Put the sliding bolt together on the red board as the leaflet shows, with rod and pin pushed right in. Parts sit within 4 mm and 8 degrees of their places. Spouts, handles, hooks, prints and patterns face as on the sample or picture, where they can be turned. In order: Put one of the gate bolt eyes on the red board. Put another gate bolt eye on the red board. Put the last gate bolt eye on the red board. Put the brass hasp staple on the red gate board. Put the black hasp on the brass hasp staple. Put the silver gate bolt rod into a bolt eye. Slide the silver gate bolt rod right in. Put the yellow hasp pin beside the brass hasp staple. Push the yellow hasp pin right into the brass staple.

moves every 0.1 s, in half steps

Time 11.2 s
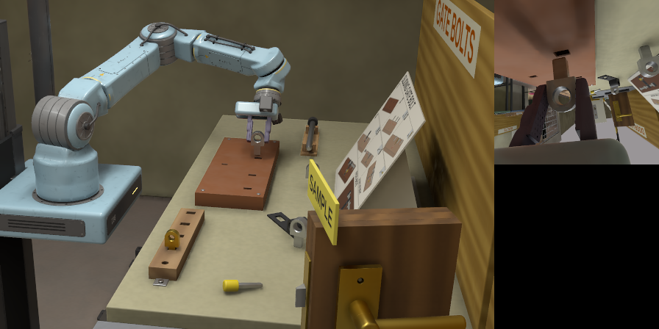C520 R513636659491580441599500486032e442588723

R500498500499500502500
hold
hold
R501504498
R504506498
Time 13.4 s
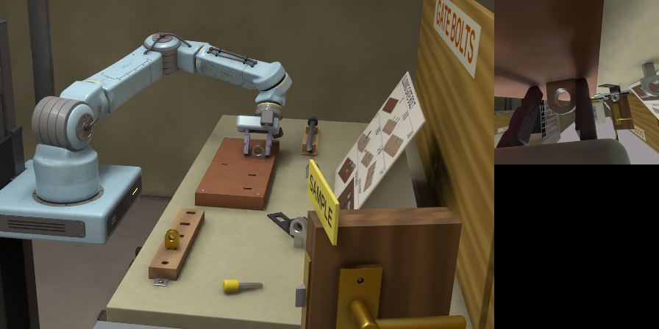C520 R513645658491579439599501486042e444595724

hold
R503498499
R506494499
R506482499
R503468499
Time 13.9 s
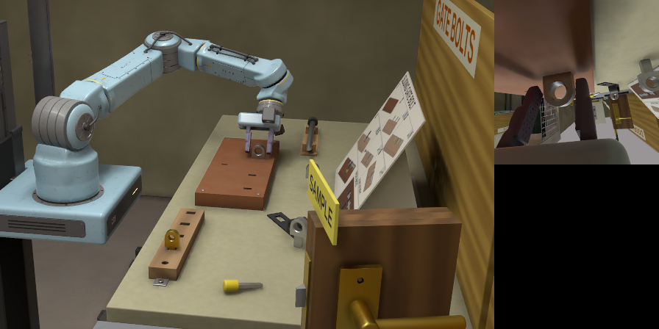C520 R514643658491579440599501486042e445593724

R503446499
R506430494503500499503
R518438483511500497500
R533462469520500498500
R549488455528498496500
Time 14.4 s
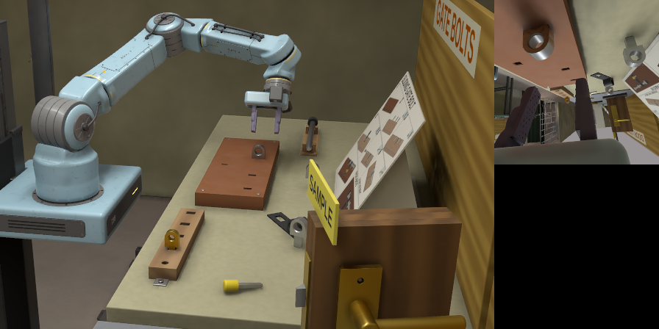C520 R520629653492585449599502487045e448581716

R557506446534498495500
R561514443536498494500e570464416
R563514443538498495500e570472409
R561514443538498495500e567476403
R561514443538498495500e564482396
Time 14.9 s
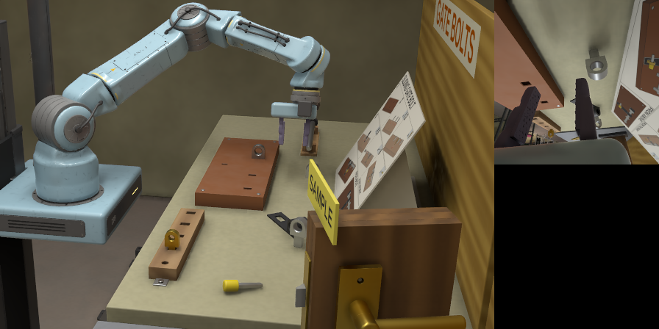C520 R536632638496598481599502489045e467571693

R555518449534496495500
R547522458529498495500
R530522474520498498500
R516520486510498499500
R505512496
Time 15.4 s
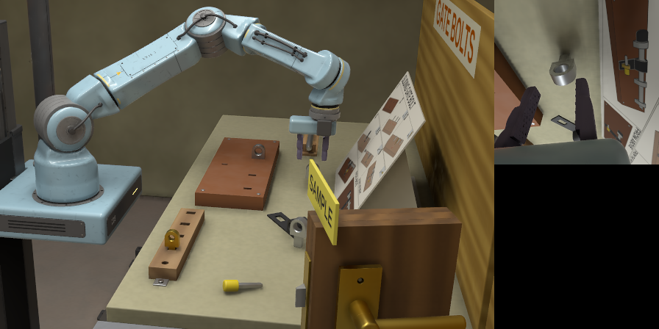C520 R545637630499600500600501491045e478571675

hold
hold
hold
R500514500
R500528500
R500540500500502500500
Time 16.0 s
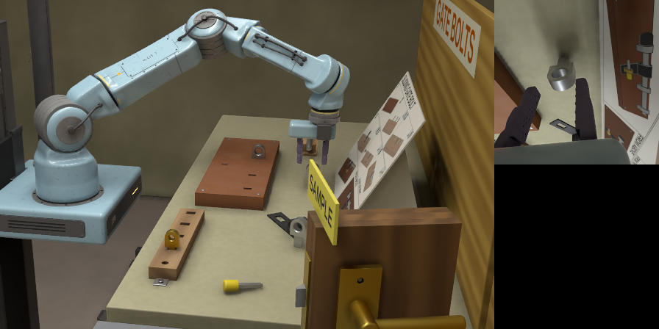C520 R545640630499600500600501491045e479573675

R497542501
R496534500
R498520499
R498510499
hold
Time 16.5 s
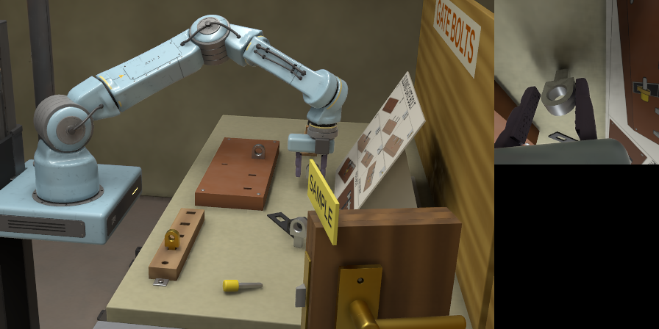C520 R545648630499600500599501490045e480576676

hold
R500498500500500500460
R500500500500500500460
R500500500500500500460
R500500500500500500467
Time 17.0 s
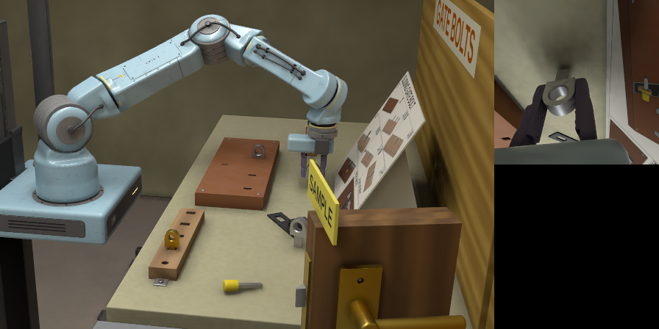C520 R544648630499600500599501490032e480576676

hold
hold
R500498500
R500488500
R498474499
R485460491e488476500
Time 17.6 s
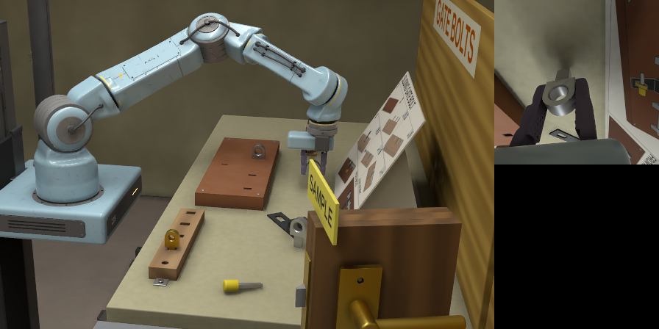C520 R544645630499600500599501490032e479574676

R469454481e481466500
R446462469e474456500
R429476459502502501500
R421482453
R419484452499502502500
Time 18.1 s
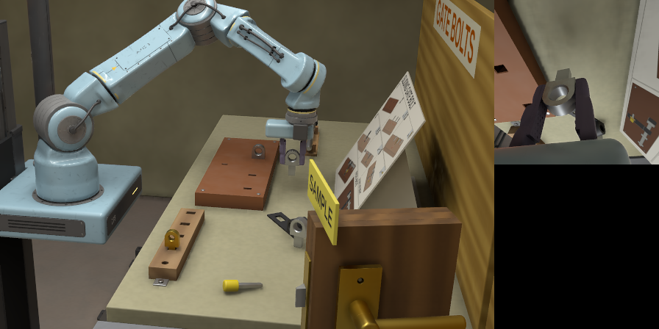C520 R529637621499600501599501489032e472563675

R420488455499504502500
R421494456
R431502460500502500500e484476492
R443510467
R460512478499502502500
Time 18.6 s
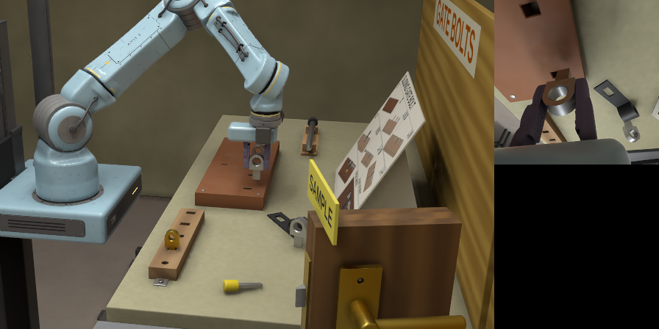C520 R509636610499600501599501487032e466554672

R474508484
R488504493
hold
hold
R500504500
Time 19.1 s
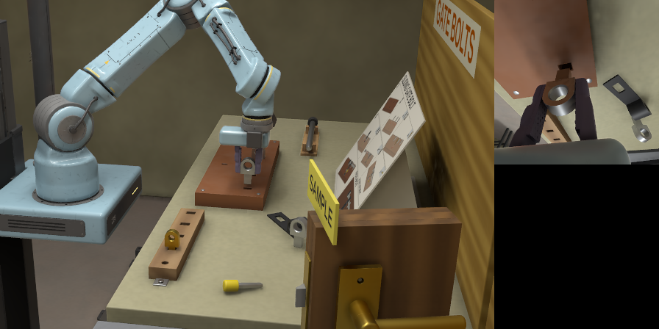C520 R506637608499600500599501486032e466554672

R500508500
R501514498
R500518500
R500522500
R498524499498500499500
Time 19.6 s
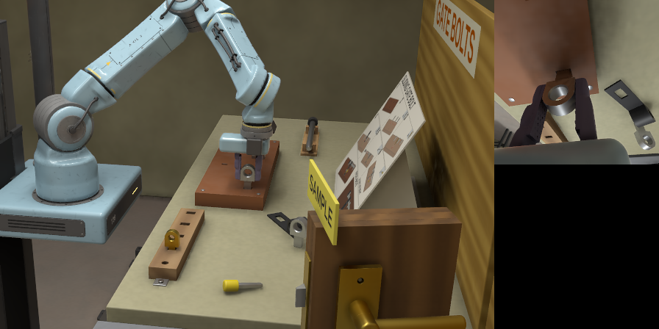C520 R506641608499600500599501486032e468556671

R500528500
R500532500
R500530500
R500524500
R500518500
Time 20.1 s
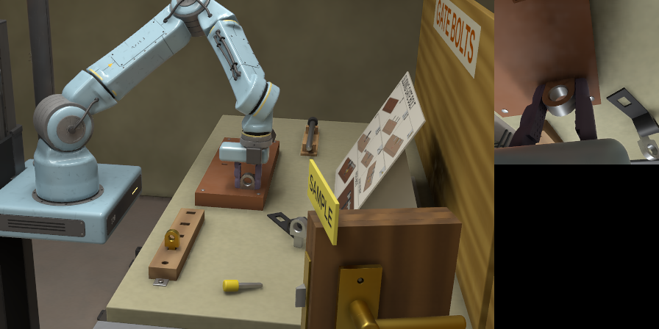C520 R506646608499600500599501486032e470558672

hold
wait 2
R500506500
R500502500500500500510
R500500500
hold
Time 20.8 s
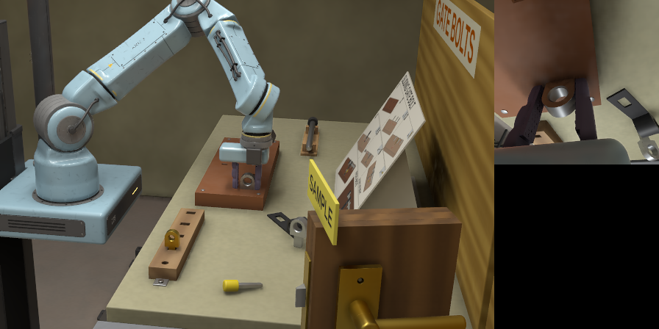C520 R506647607499600499599501486042e470558672

hold
hold
R503498499
R506494499
R506484499
R503470499
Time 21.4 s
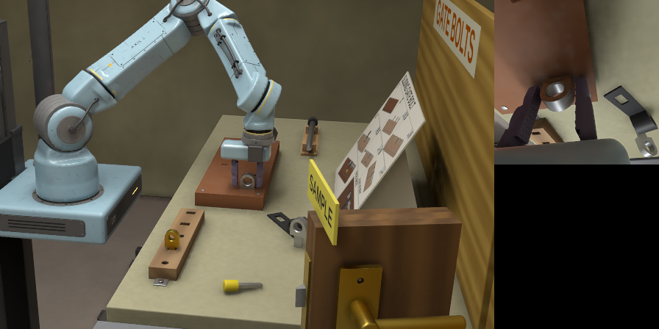C520 R507644607499600499599501486042e470558671

R501446498e478476501
R501430494500500500503e474470496
R510436476500504500500e488478481
R518456455500508500500e510494464
R529484431500514500500e534516448
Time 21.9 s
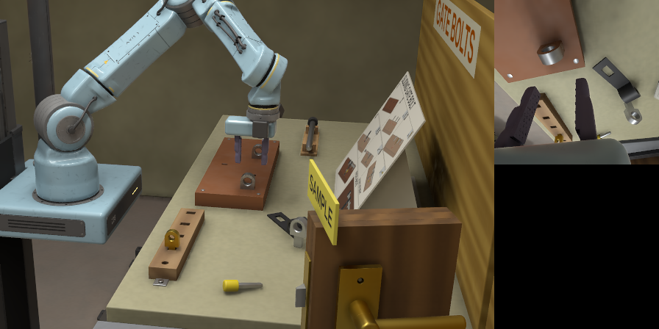C520 R510629600499600499598501482045e467552667

R536502414500516500500e549532432
R540510405500518500500e553540422
R538510404500518500500e550542418
R540512405501518498500e545544415
R541514403501518498500e540548412
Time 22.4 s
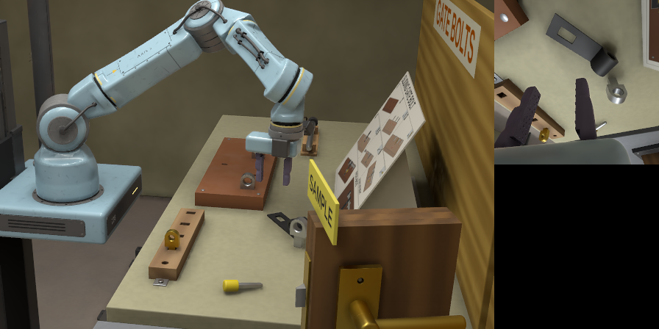C520 R521632575499600500594501465045e480563647

R539514406500518500500
R537514410500518500500
R533518419499516497500
R528520432499516497500
R520516456500512500500
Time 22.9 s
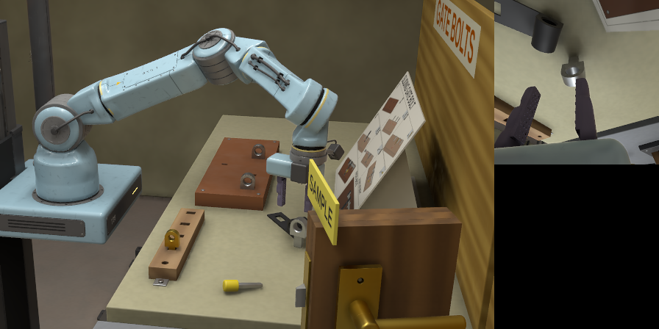C520 R529637553499600501587501451045e487576624

R512512472500508500500
hold
R502502497
hold
hold
R500514500
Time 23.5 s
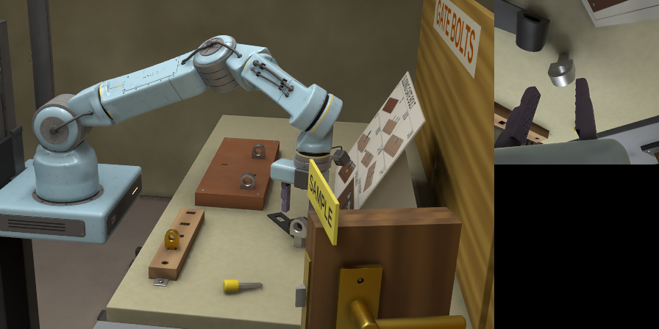C520 R531638550499600501586501449045e487579619

R499528502
R499540502501500498500
R497542501
R497532501
R499520502
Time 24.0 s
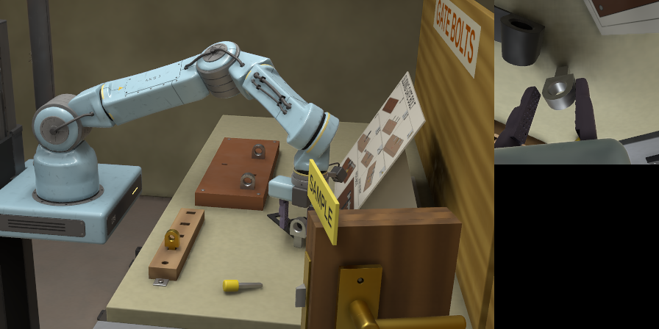C520 R530646551500600501586501449045e489582620

R499508502
Re502506504
hold
R500500500500500500460
R500500500500500500460
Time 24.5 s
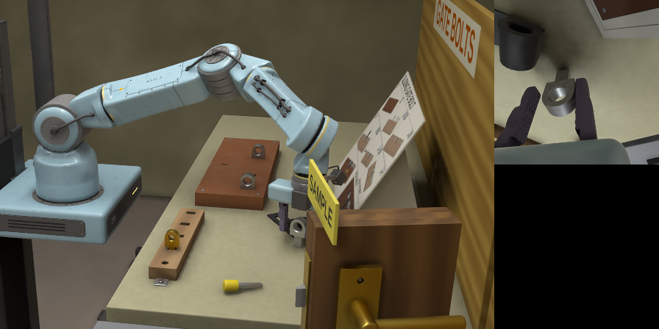C520 R530648551500600501586501449043e490583621

R500500500500500500460
R500500500500500500467
hold
hold
R500498500
R500486500
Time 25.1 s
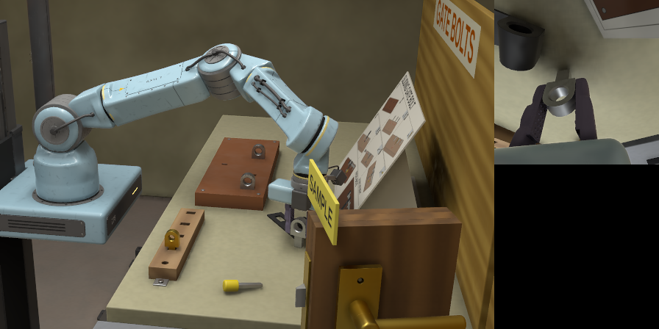C520 R530648551500600501586501449032e490583621

R498470503
R490452517500498500500
R479440534500496500500
R465440556499492502500
R457448574499488502500e474436580
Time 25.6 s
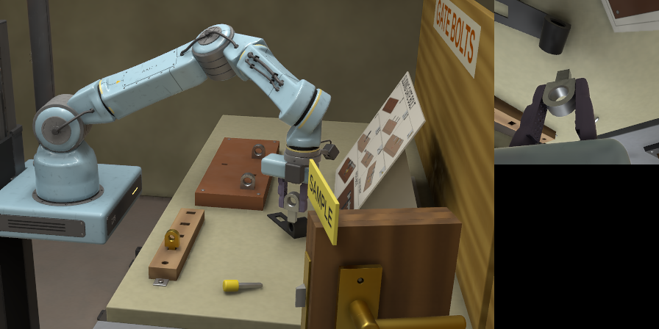C520 R525635558500600501588501452032e486572629

R453452584500488500500e469438589
R452454586502488501500
R455460588501488503500
R462468592499488502500
R474480599500488500500
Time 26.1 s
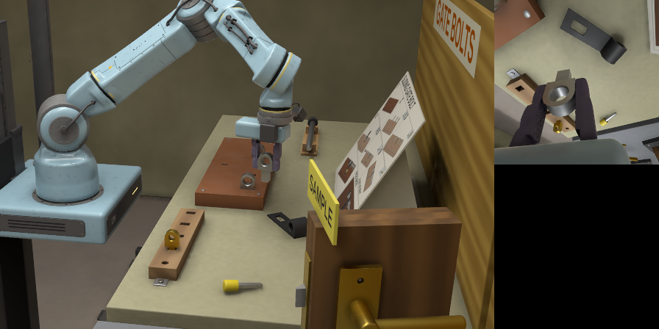C520 R514624582500600500593500462032e474556652

R483488604502488501500
R488494608501488503500e459482583
R489496606499488502500e459488583
R491500607500488500500e456490576
R491506598500488500500
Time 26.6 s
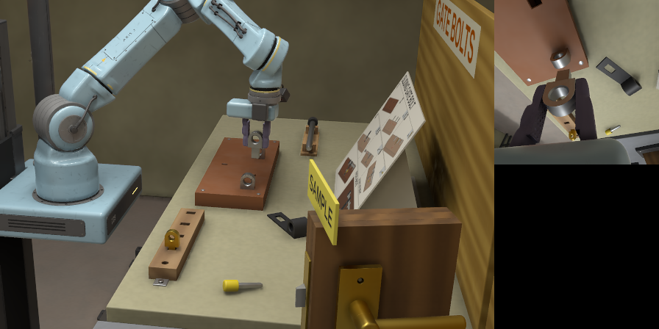C520 R510622611499600500596501473032e462550674

R494524578500488500500
R497540562500488500500
R502552546502488501500
R502556534502490501500
R501544522500492500500
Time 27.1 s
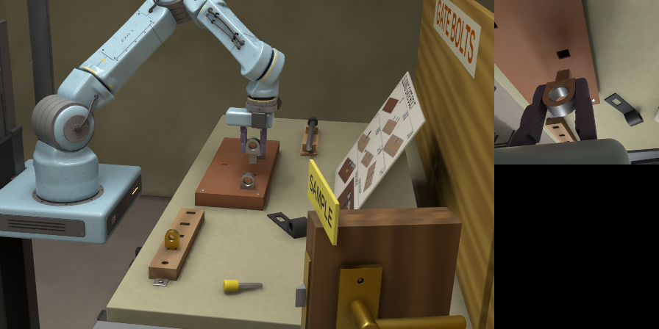C520 R509634627499600500599501484032e459553684

R501528514
R499512509500498500500
hold
hold
R501500498
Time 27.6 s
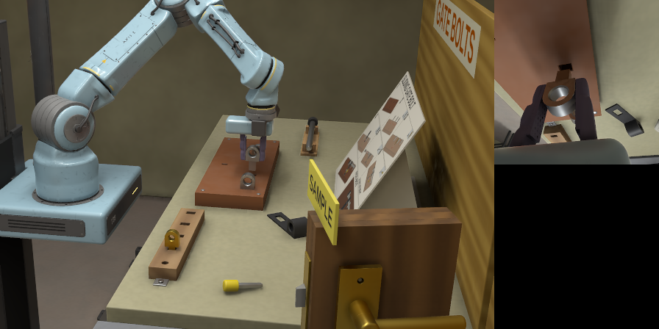C520 R509637629499600500599501486032e459555686

hold
R500504500
R500506500
R500512500
R498518499
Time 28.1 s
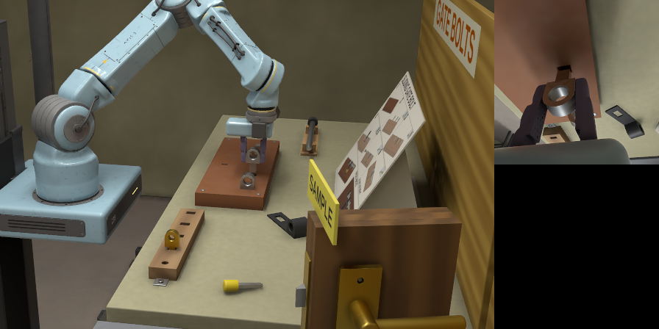C520 R509639629499600500599501486032e460556686

R500522500
R500524500e510518506
R500528500e512520507
R500532500e513518506
R500530500e511514505
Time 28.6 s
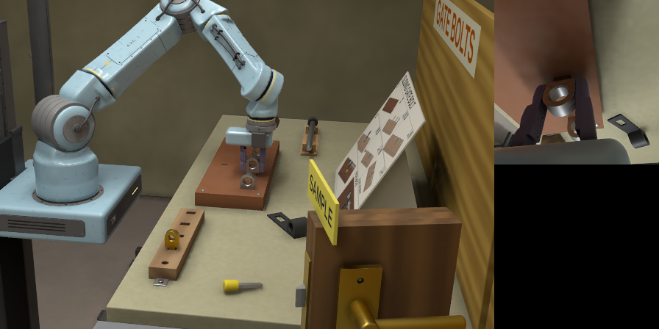C520 R509645629499600500599501486032e463559687

R500524500e507512504
R500516500e505508503
Re503506502
hold
hold
R500506500
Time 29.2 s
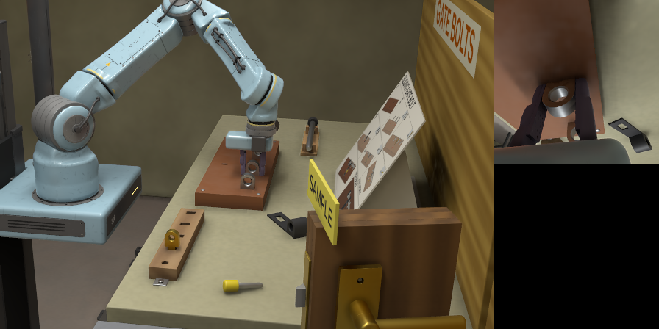C520 R509646629499600500599501486032e463561687

R500502500500500500510
R500500500
hold
hold
hold
R503498499
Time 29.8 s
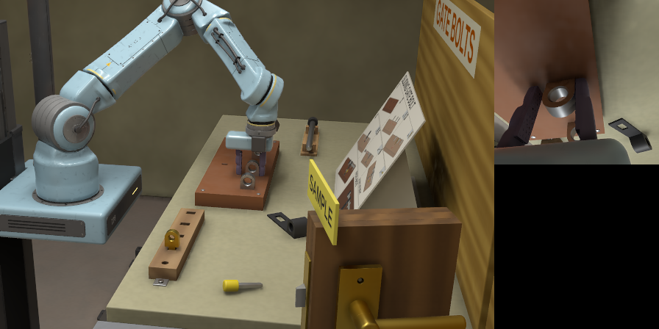C520 R509646629499600500599501486042e463560687

R506494499
R506482499
R503468499
R502442501
R499422497500500500496
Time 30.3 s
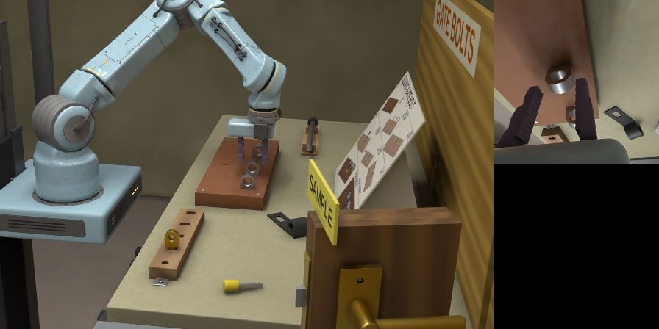C520 R510637628499600500599501486042e460556686

R493424484e473462483
R486438466e481468477
R474468439
R464492417
R462506406
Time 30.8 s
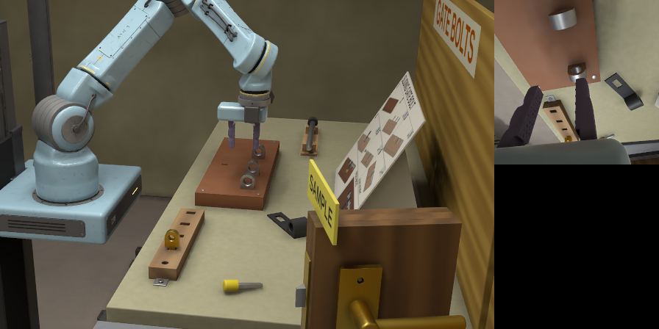C520 R504626613499600501599501486039e457548676

R458510404
R456512400e523494436
R457512398e525498436
R458512401
R458510401498500499500
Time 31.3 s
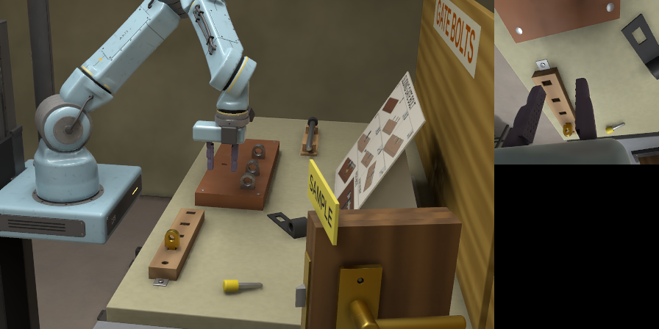C520 R492629586499600501599501486038e463545658

R458510401
R458510401
R457510398e518512417
R458512401
R458512404
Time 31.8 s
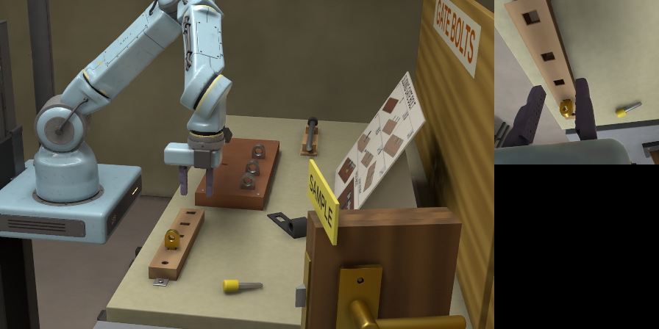C520 R480632559499600501599501486038e467547635

R458512404
R463516411
R467520423
R475518445e505522449
R484512464e507518469
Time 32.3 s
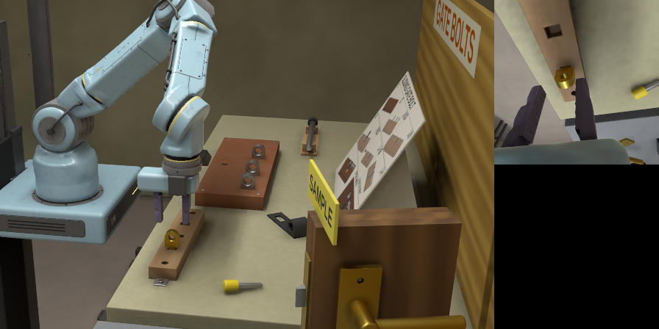C520 R471637539499600501599501486038e469552615

R492506483
R497502493
hold
hold
R500512500
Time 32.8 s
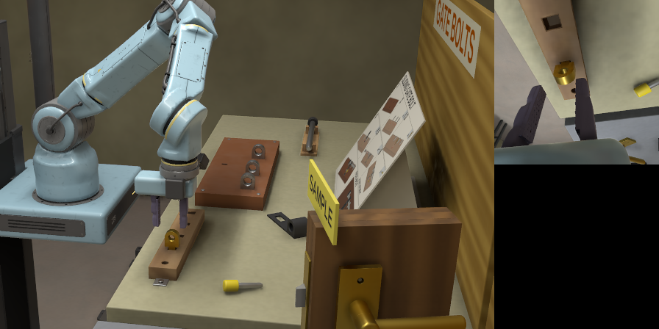C520 R471638537500600500599500486038e469553612

R500526500
R500536500
R497538501
R497530501
R497518501
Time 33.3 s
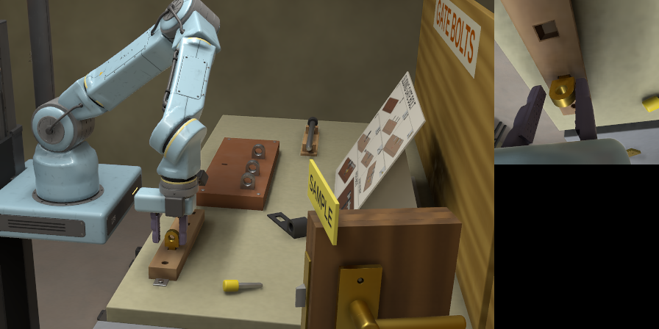C520 R470646537500600500599501486038e471557610

R500508500
R500502500
hold
R500500500500500500462
hold
hold
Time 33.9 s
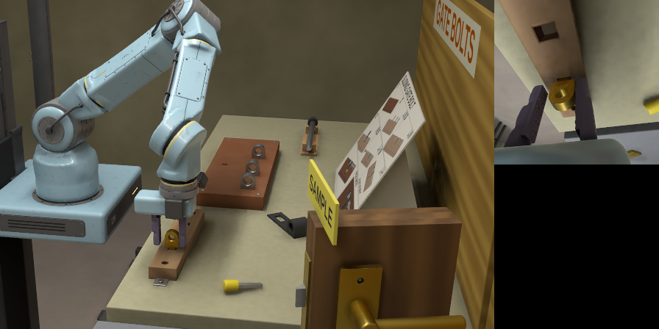C520 R470647537499600500599501486032e472557610

hold
hold
hold
R500498500
R500486500
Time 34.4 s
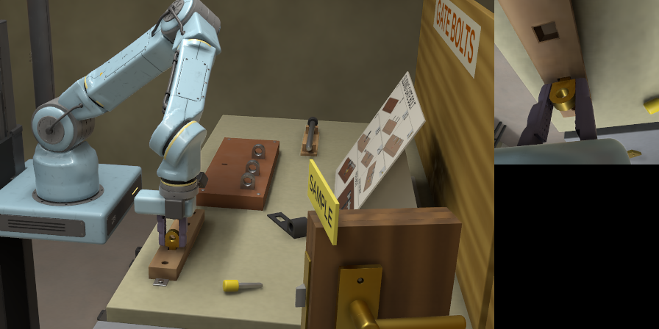C520 R470646537499600500599501486026e472557610

R500470500
R501448506
R502436515
R506444539
R513466562e491472565
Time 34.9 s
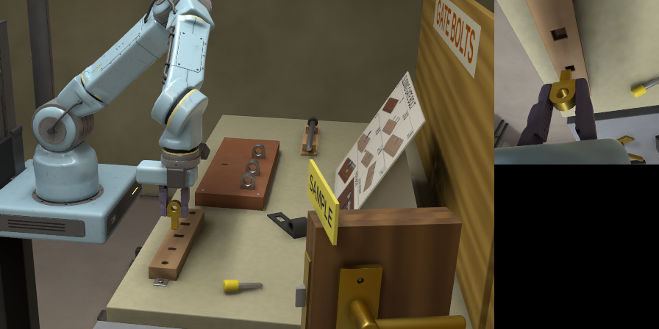C520 R471634541500600500599500486026e467550617

R519484584e496476580
R519496599e493478587
R520502601
R521504602
R520502604
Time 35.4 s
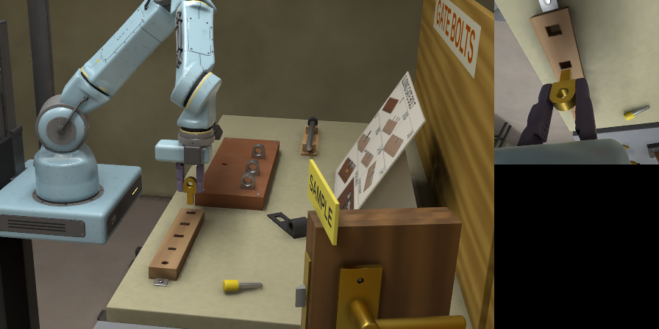C520 R477632570499600500599500486026e464544640

R520500601
R521502600e480494586
R520502604e479498588
R520502604e474500585
R520502601
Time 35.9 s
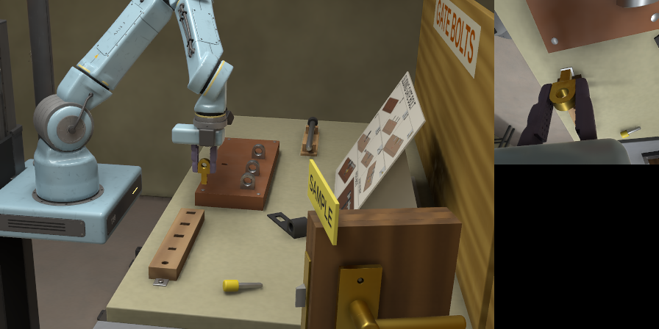C520 R482633598499600500599500486026e457542663

R520502601
R520502604
R520502604
R520504601e465518575
R519504599e468522572
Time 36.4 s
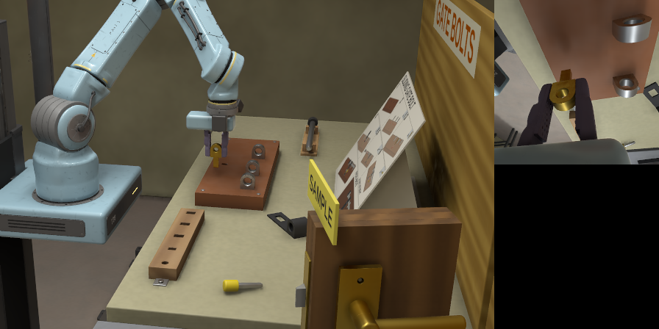C520 R487633623499600499599501486026e447544684

R520506597e467522564
R518512586
R514516572
R510514548
R505510529
